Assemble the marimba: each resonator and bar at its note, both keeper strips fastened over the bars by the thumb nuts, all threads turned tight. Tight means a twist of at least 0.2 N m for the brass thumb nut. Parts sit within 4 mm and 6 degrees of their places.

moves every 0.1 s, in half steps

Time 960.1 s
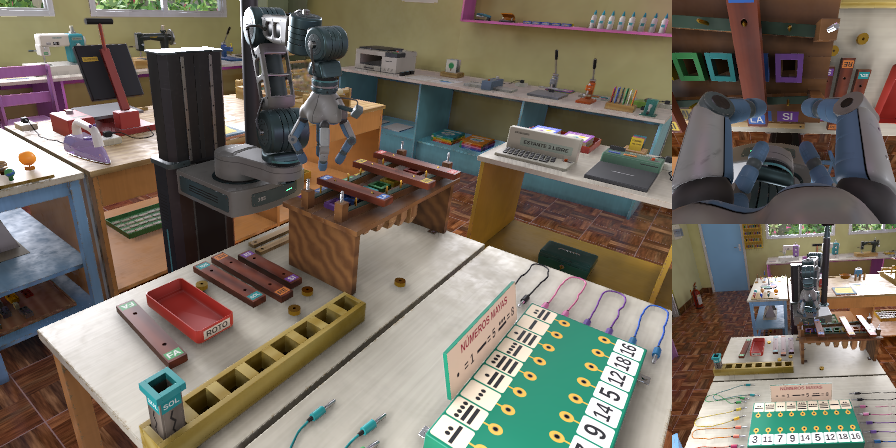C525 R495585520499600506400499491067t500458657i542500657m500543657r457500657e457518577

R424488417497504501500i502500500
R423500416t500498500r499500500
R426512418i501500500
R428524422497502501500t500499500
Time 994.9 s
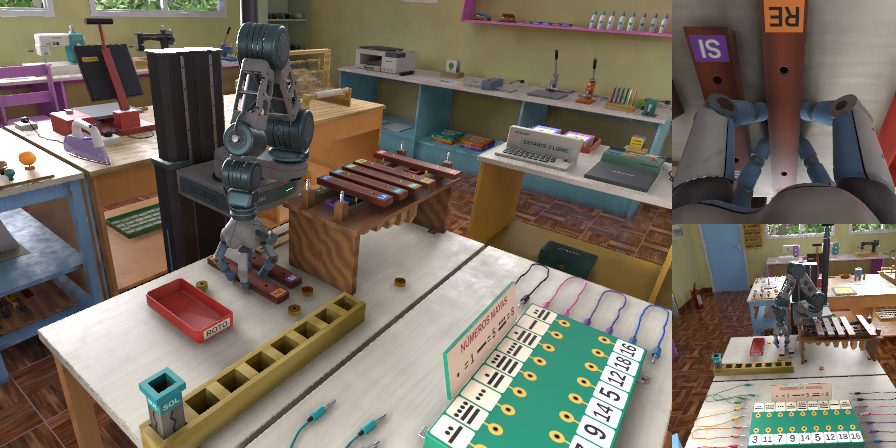C525 R454654496500600500400500491052t500465656i536500657m500536657r465500657e463525527

R505436503
R511408509
R516394512
R521388515
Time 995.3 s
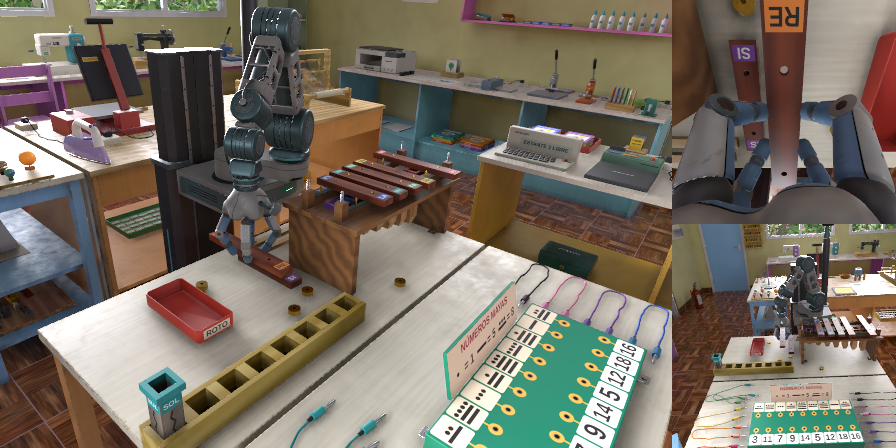C525 R456634498500600500400500491052t500465656i536500657m500536657r465500657e468517542

R524386518
R525388516
R525388516
R528390520
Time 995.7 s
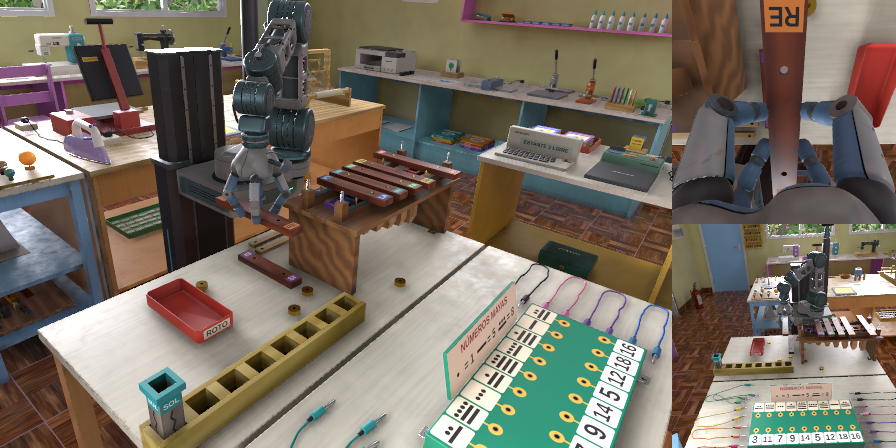C525 R462611502500600499400500491052t500465656i536500657m500536657r465500657e474513563

R535392524
R545396530
R555406537
R569428548
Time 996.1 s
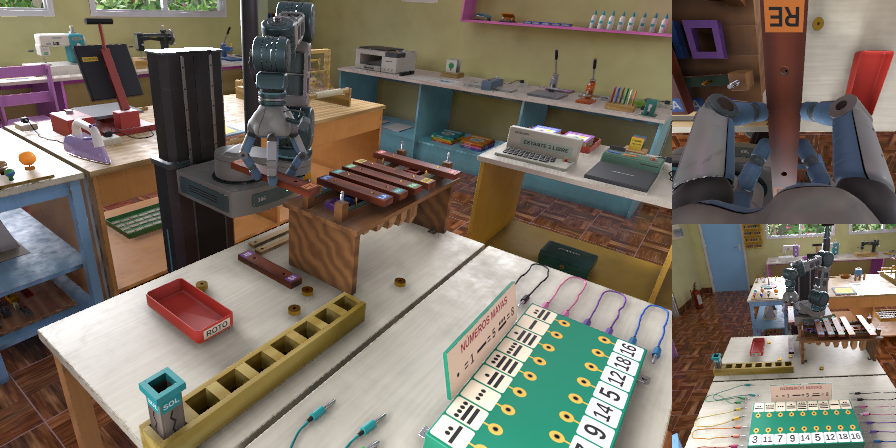C525 R471590509500600499400500491052t500465656i536500657m500536657r465500657e477514578

R581452555
R588476562
R593492566
R597504568t500526489m501459477
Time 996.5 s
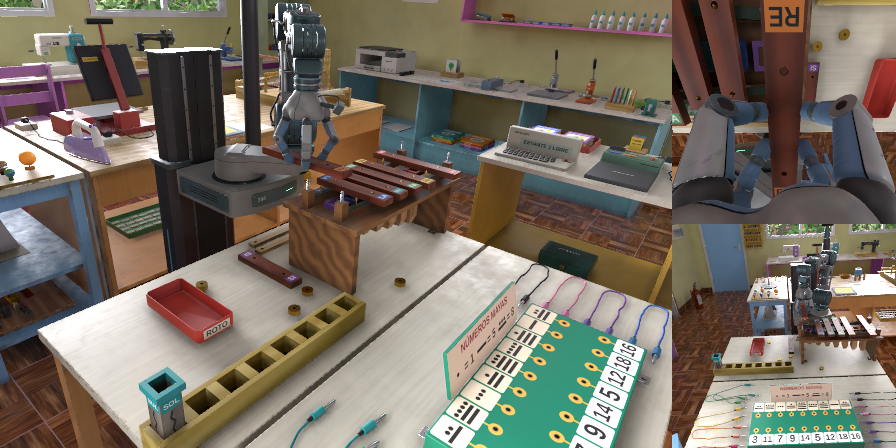C525 R490586522500600500400500492052t500465656i536500657m500536657r465500657e474515591

R597510568
R595512567
R595512567
R595512567
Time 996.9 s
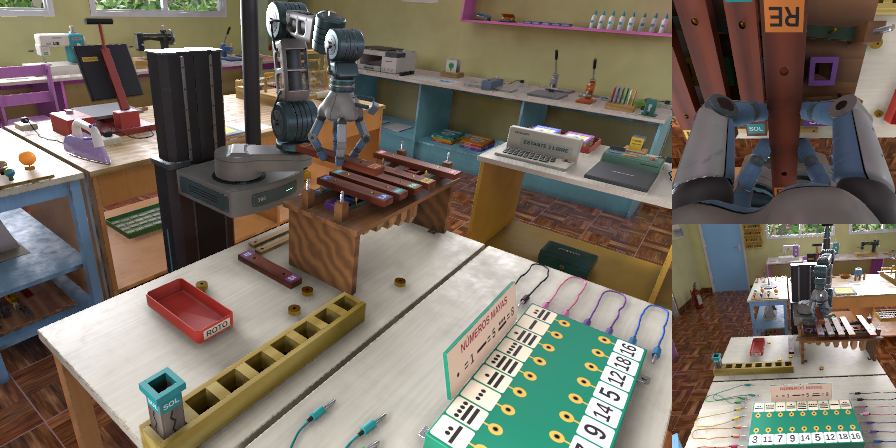C525 R510588536499600500400499492052t500465656i536500657m500536657r465500657e470514595

R595514567e510492499
R596514565
R597514568
R598512566
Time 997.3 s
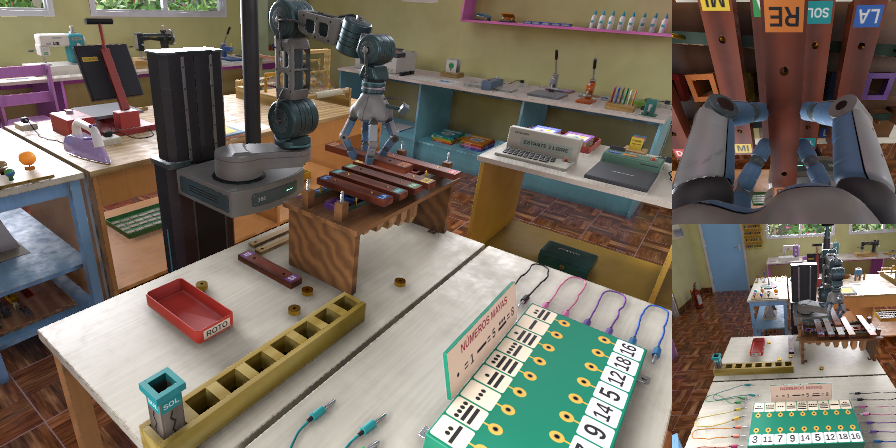C525 R530591550499600500400499492052t500465656i536500657m500536657r465500657e473513594

R595512567
R595514567
R595516564
R584518557
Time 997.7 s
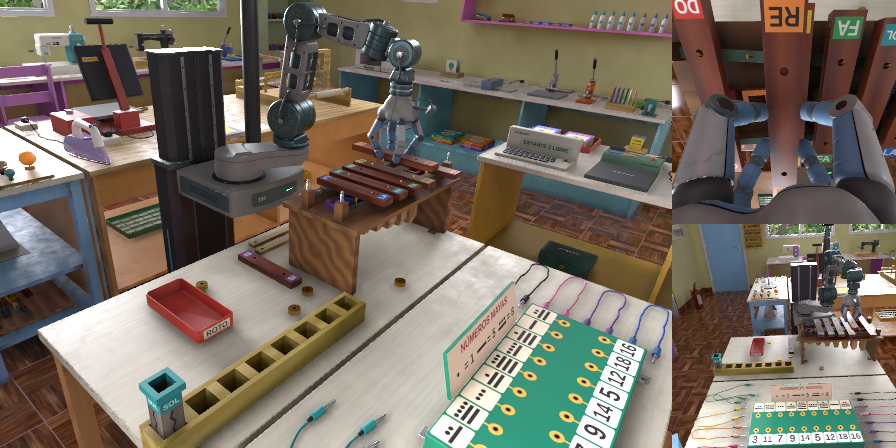C525 R549594564499600500400499492052t500465656i536500657m500536657r465500657e483514592

R569516548
R540510527
R515504510
hold
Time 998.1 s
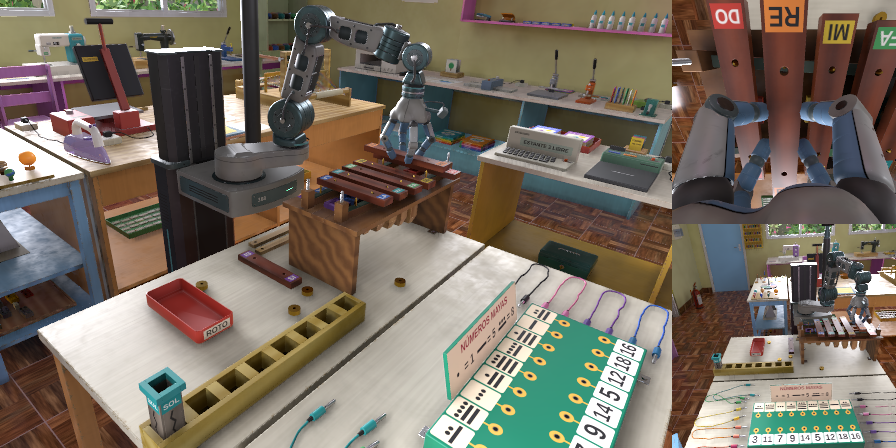C525 R556596569500600500400500491052t500465656i536500657m500536657r465500657e489515592

hold
hold
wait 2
R500498496
hold
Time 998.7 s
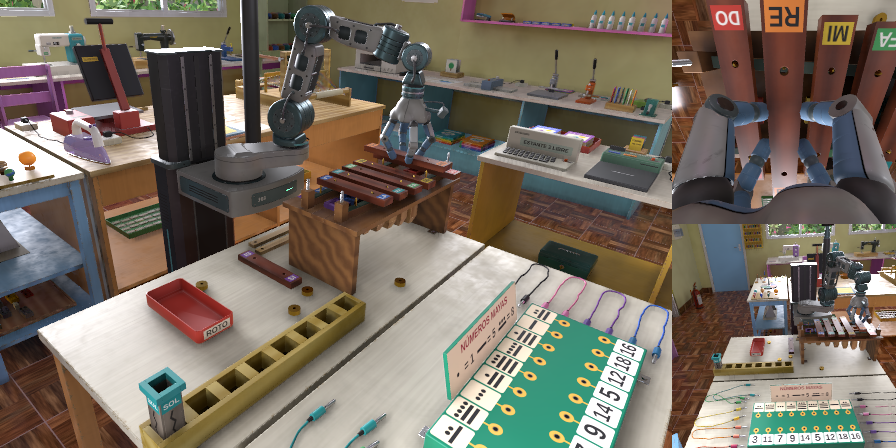C525 R556596569500600500400500491052t500465656i536500657m500536657r465500657e489515592

hold
R500500500
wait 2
R499506502
R499512502
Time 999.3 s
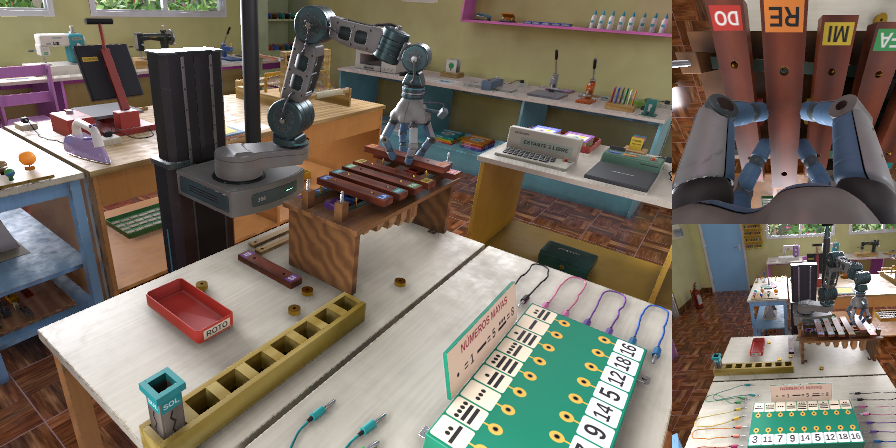C525 R556597569500600500400500491052t500465656i536500657m500536657r465500657e489516592

R499518502
R500520500
R500522500
R500522500t500525490m501459477r541500477
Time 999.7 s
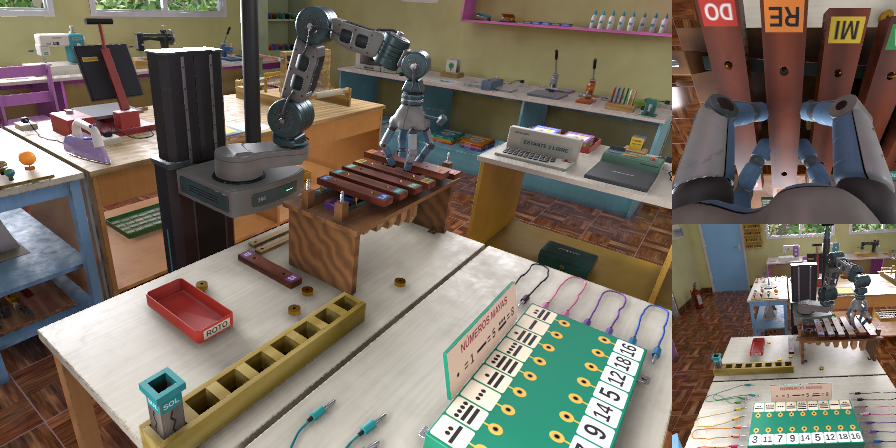C525 R556601569500600500400500491052t500465656i536500657m500536657r465500657e490516591

R500522500m501459477
R498520499m501459477
R498512499m501459477
Rm501459477
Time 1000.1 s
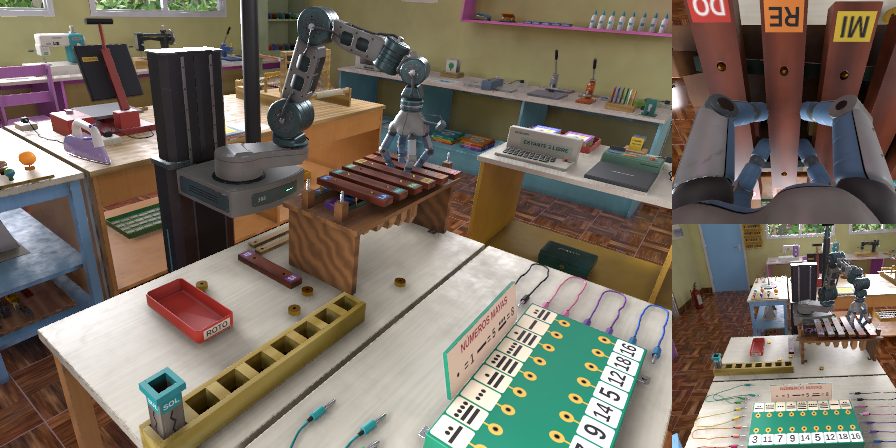C525 R556604569500600500400500491052t500465656i536500657m500536657r465500657e491516591

Rm501459477
Rm501459477
Rm501459477
Rt500513496i477500491m501477491r522500491
Rt500500499i499500500m500499500r501500500
Rt500498500i502500500m500502500r498500500
Rt500497500i504500500m500504500r497500500
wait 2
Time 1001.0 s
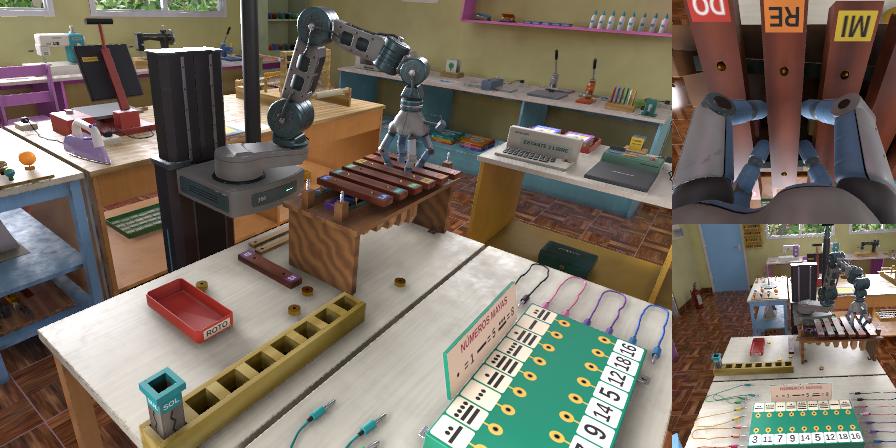C525 R556604569500600500400500491060t500461656i540500657m500540657r461500657e491516591

Rt500499500r499500500
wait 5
R502500501
hold
Rt500501500
hold
hold
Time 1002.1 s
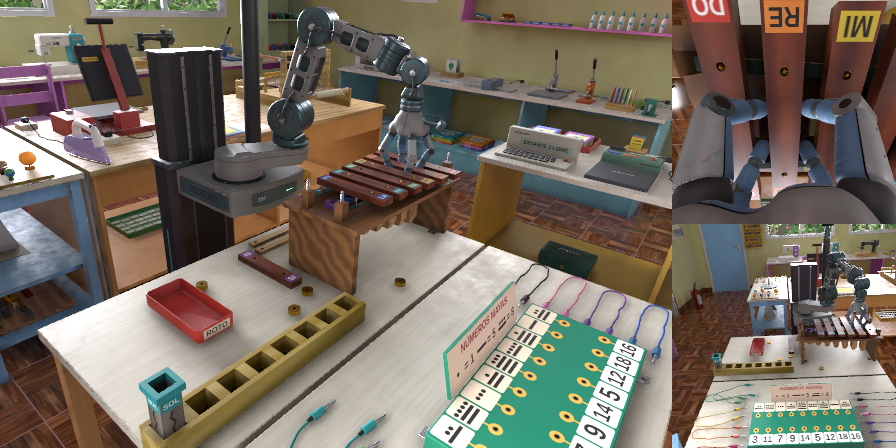C525 R556604569500600500400500491061t500460656i541500657m500541657r460500657e491516591

R500478500
R500456500
R500444500
R498446499t500499500i501500500r499500500
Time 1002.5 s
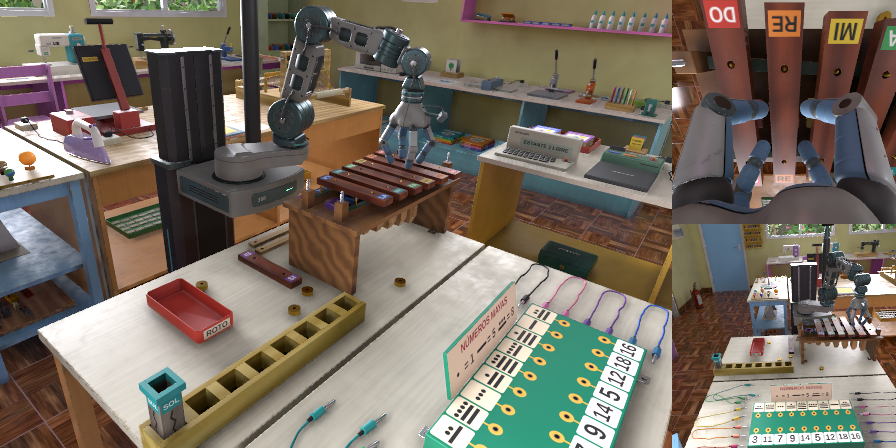C525 R556597569500600500400500491061t500461656i541500657m500541657r460500657e489516592

R500466500t500498501i502500500m500501500r498500500
Rt500497501
R500500500m500502500r498500500
hold
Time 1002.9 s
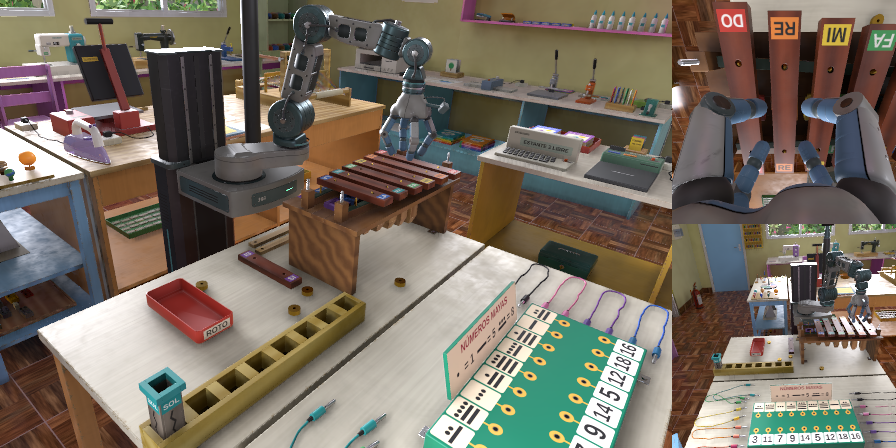C525 R556593569500600500400500491065t500458657i542500657m500542657r458500657e488515592

hold
B496500499
B483500499
B467500500
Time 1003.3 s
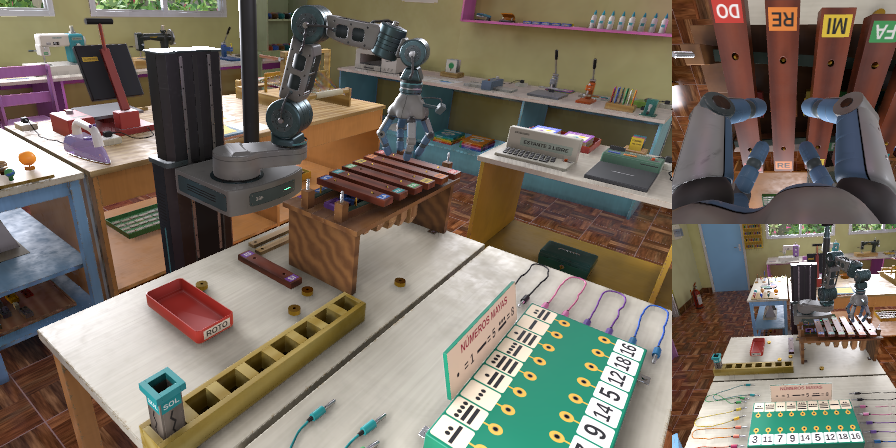C525 R553593572500600500400500492066t500458657i543500657m500543657r458500657e486515593

B456500501
B453500501
B459500500
B472500500
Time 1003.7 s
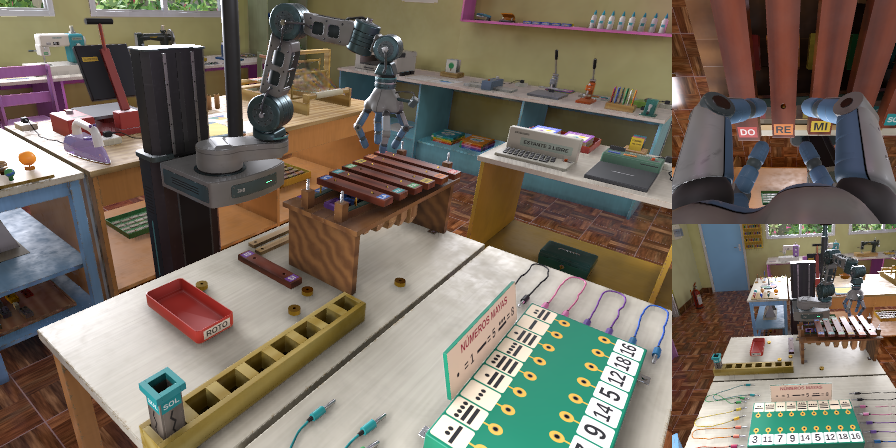C525 R537593584500600500400500491066t500458657i543500657m500543657r458500657e471515606

hold
hold
R500502493t500498500i502500500m500501500r498500500 B500500500
R473496471t500495500i505500500m500505500r495500500
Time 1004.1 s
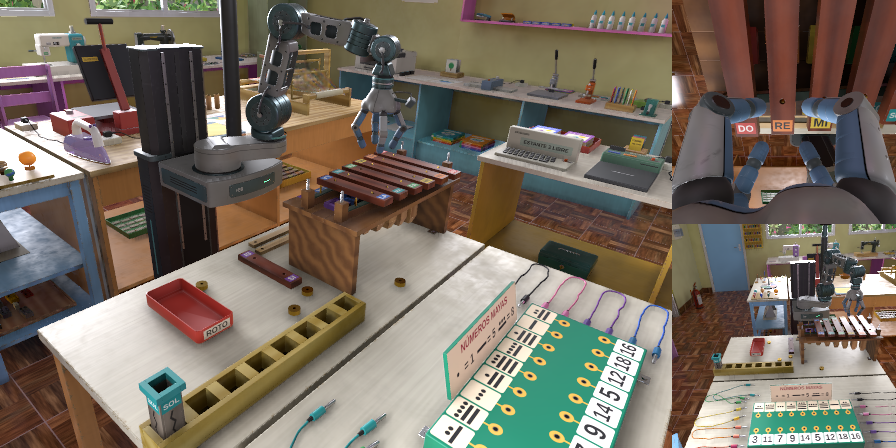C525 R536593584500600500400500491068t500457657i543500657m500543657r457500657e469515607

R446492447501500498500t500495500
R433494425504500498500
R429494420504500498500
R427492421
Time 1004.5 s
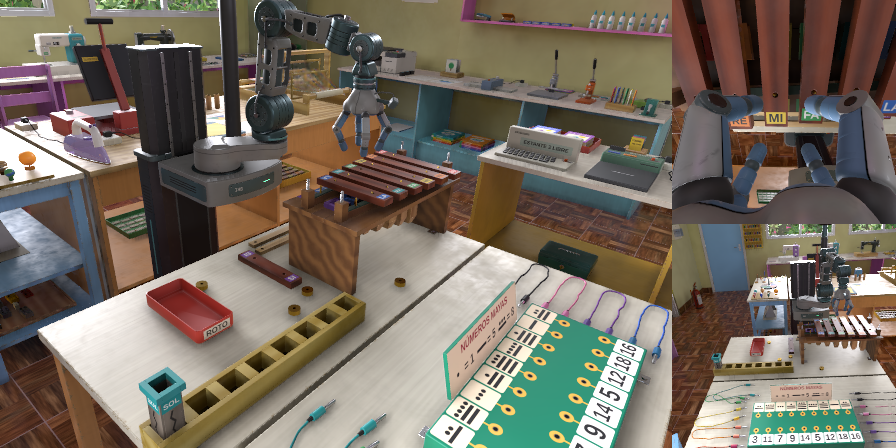C525 R522591569502600502400502491076t500453657i547500657m500547657r453500657e461514605

R426492418503500499500
R427492417503500499500
R426492418503500499500
R427492421503500499500
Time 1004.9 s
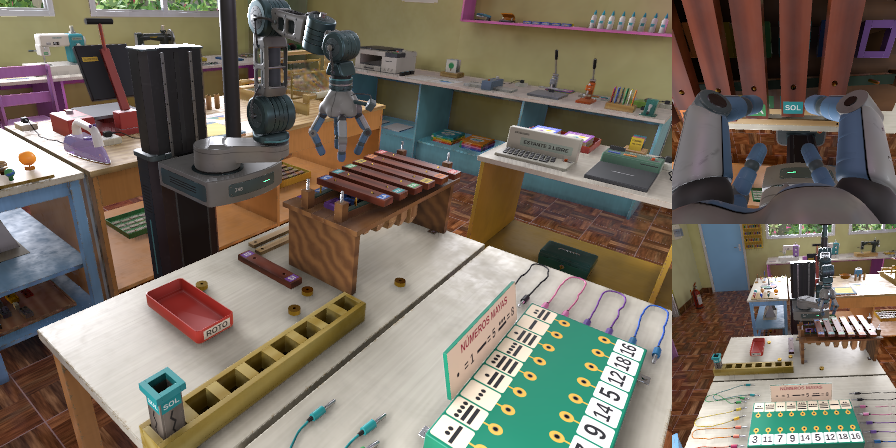C525 R507590552504600504400504491076t500453657i547500657m500548657r453500657e457513603

R428492419503500499500
R429492418503500499500
R426492418501502498500
R425494420501502498500
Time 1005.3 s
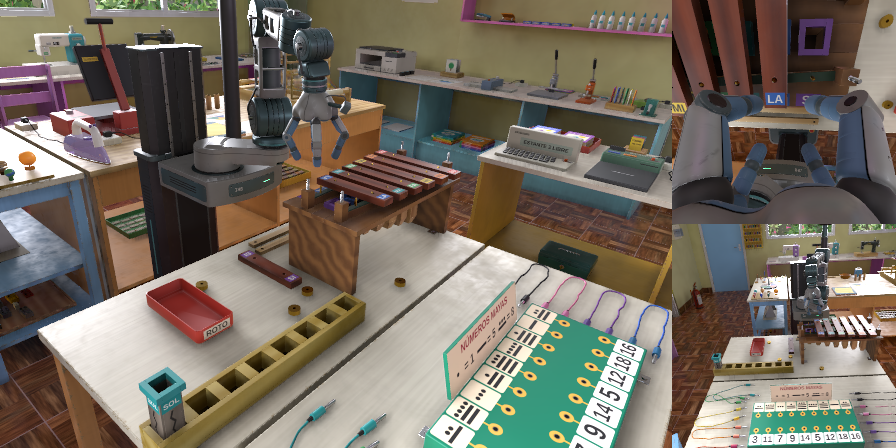C525 R491588535505600506400506492076t500453657i547500657m500548657r453500657e457513596

R428496419503500499500
R429500418504500498500
R428508419
R428518422501500498500
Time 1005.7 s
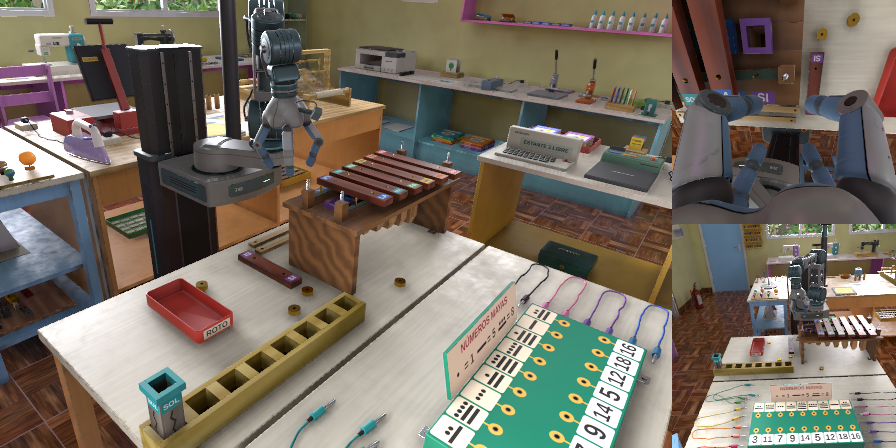C525 R476589518507599508401507492076t500453657i547500657m500548657r453500657e457513583

R434532428503500499500
R449560442
R464586459
R477600476
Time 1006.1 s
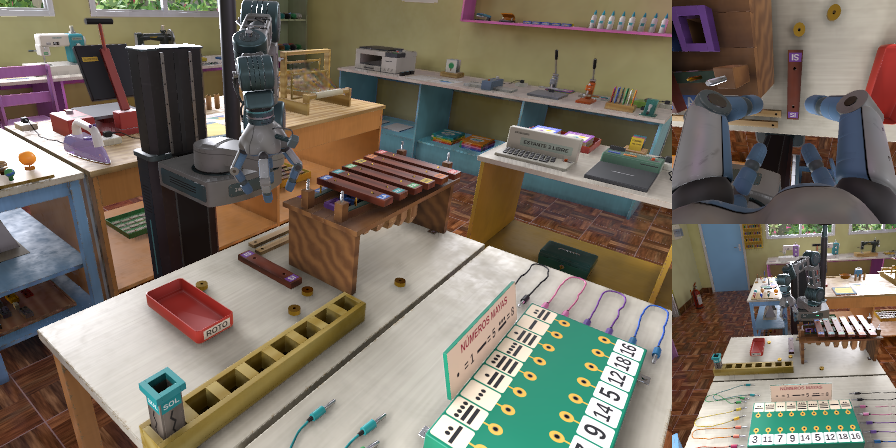C525 R466603507507599510401508492076t500453657i547500657m500548657r453500657e456514569

R486606484498500499500
R490608489e505520451
R494608494
R497608498
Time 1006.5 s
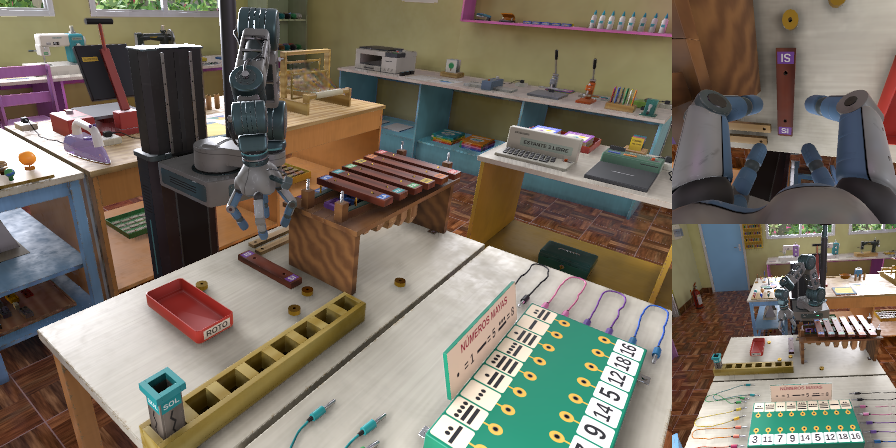C525 R464626505508599510401509492076t500453657i547500657m500548657r453500657e456518558

R498608496
R499594497
R500574500
R501542503
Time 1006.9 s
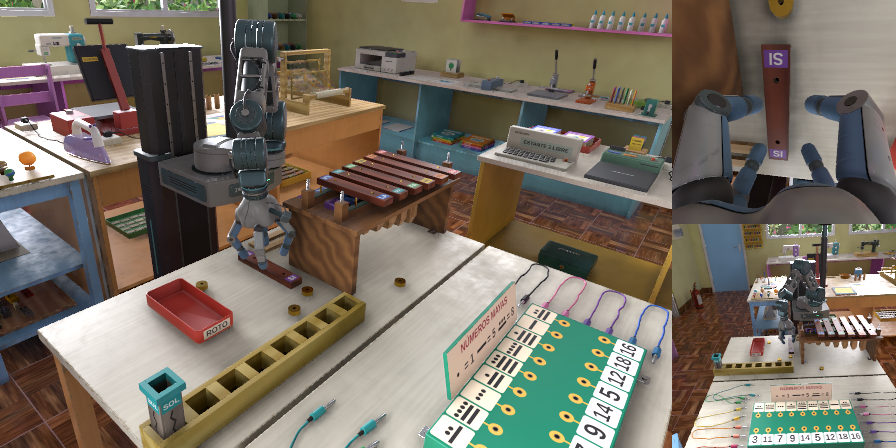C525 R464644504508599510401509492076t500453657i547500657m500548657r453500657e456524546

R500516500
hold
hold
R506510509
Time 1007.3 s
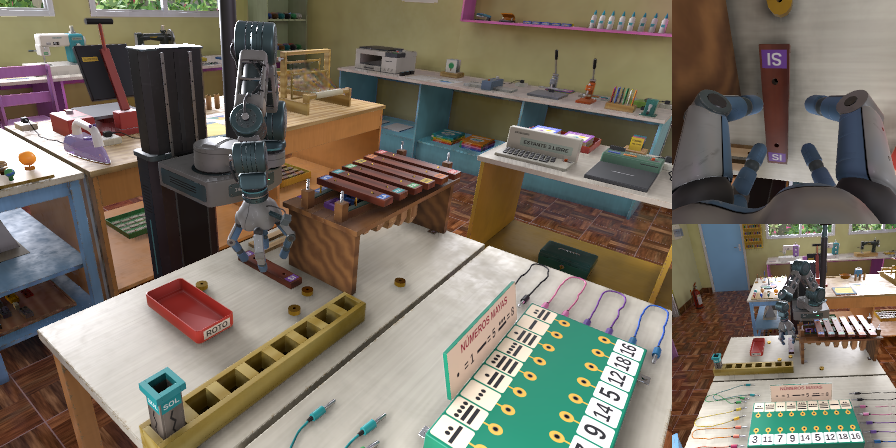C525 R464645504508599509401509492076t500453657i547500657m500548657r453500657e456525545

R513524517500502500500
R513532517
R507532511
R502528504
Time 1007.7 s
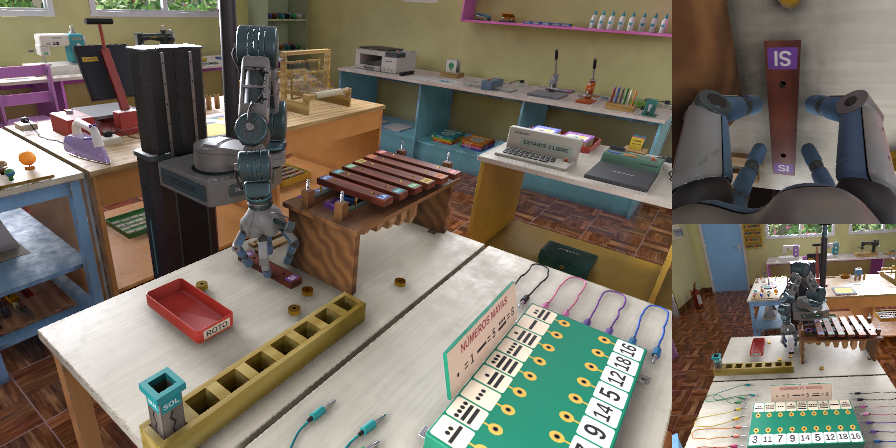C525 R466651507508599509401509493076t500453657i547500657m500548657r453500657e457527543

R500524500
R498514496499500502500
R494506494498500503500
R492502490491500506500
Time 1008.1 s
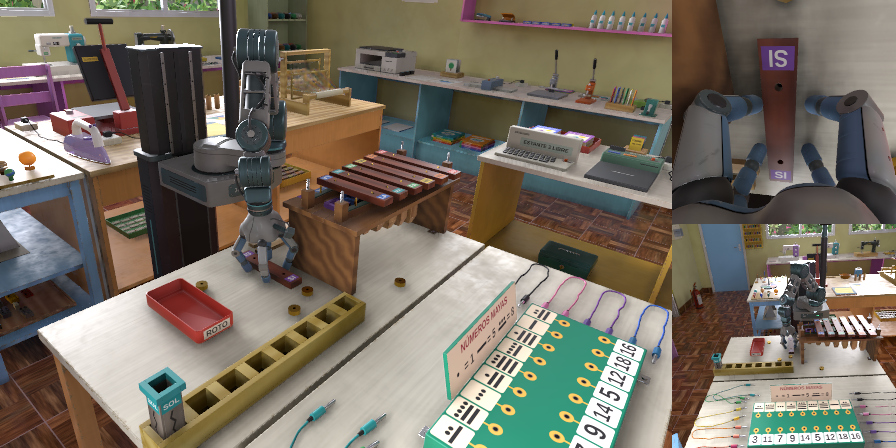C525 R465654506506599508401507493076t500452657i547500657m500548657r453500657e458529540

R488504485490500508500
R486504484489500510500
R486502484490500508500
R496502495494500506500
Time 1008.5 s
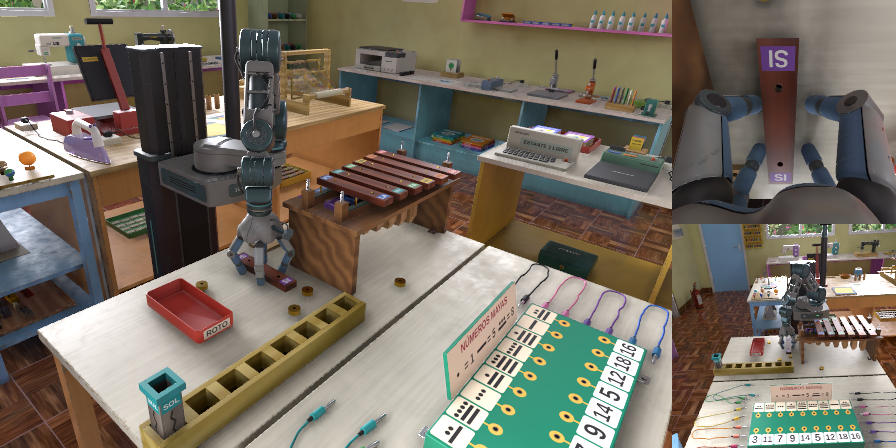C525 R462654503501600501400501492076t500452657i547500657m500548657r453500657e459529542

R504500505
hold
hold
hold
Rt500505500i495500500m500496500r504500500
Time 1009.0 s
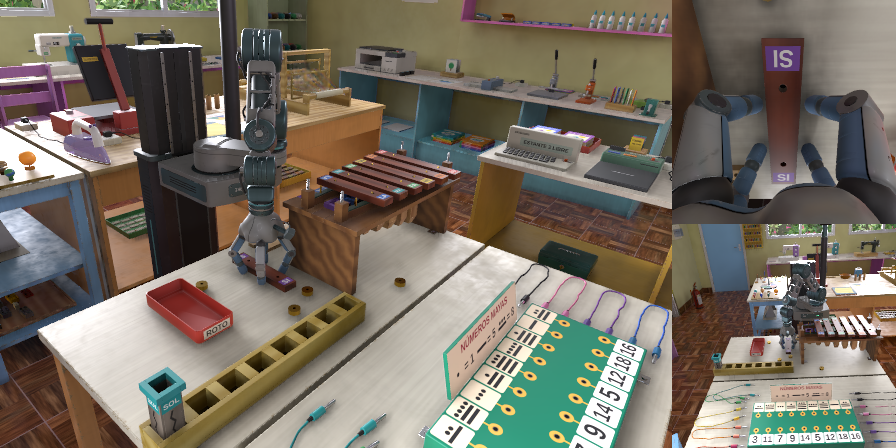C525 R463655504500600501400500492076t500452657i547500657m500548657r453500657e460529542

hold
Rt500505500i495500500m500496500r504500500
Rt500504500i495500500m500496500r504500500
Rt500504500i495500500m500496500r504500500
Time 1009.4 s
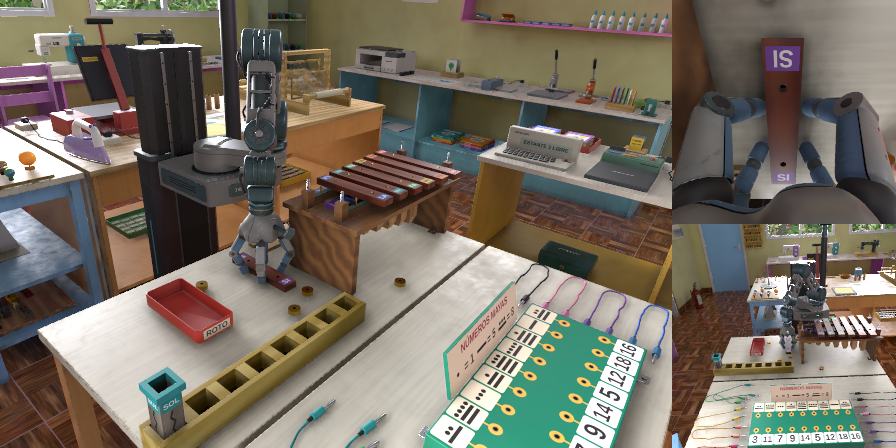C525 R463655504500600501400500492066t500458657i542500657m500543657r457500657e460529542

Rt500504500i495500500m500496500r504500500
Rt500504500i495500500m500496500r504500500
Rt500499500i501500500m500496500r504500500
Ri501500500m500496500r504500500
Rt500506498i490500497m500493498r507500498
Rt500519494i472500490m500476491r524500491
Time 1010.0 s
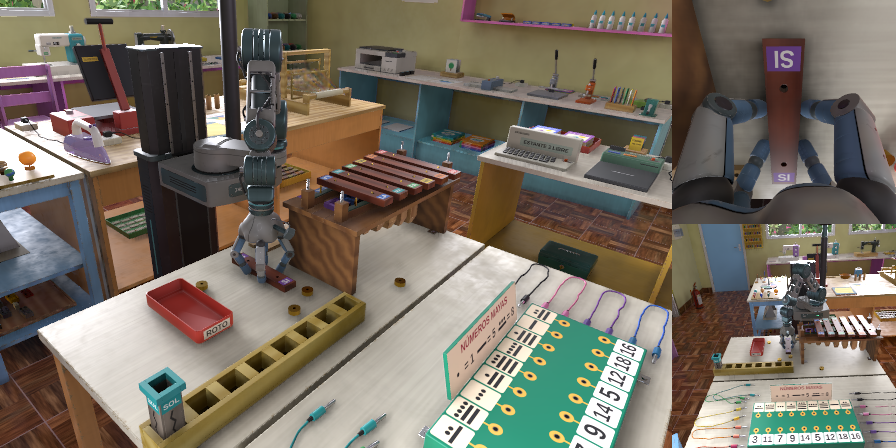C525 R463654504500600500400500492058t500461657i538500657m500538657r462500657e460529542

Rt500528488i459500479m500461480r539500480
R500500500t500529487i457500476m500458477r542500477
hold
Rm500460478
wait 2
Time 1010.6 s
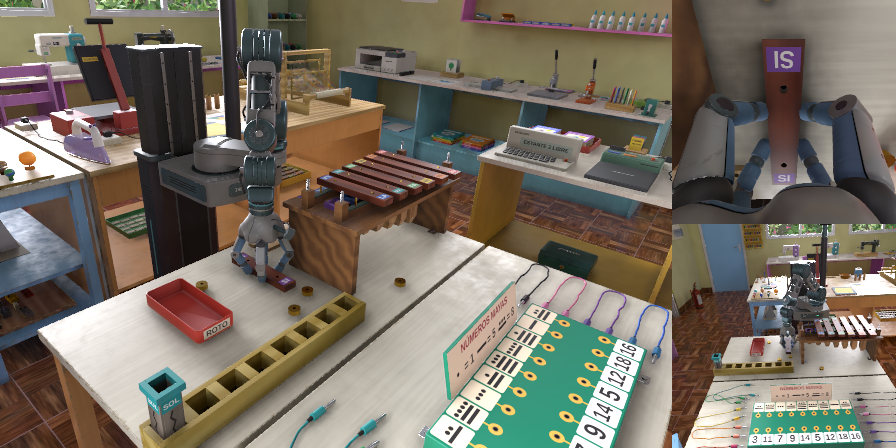C525 R463655504500600501400500492052t500464656i535500657m500536656r464500656e460529542

R500472500
R502440501
R503412502
R504398500
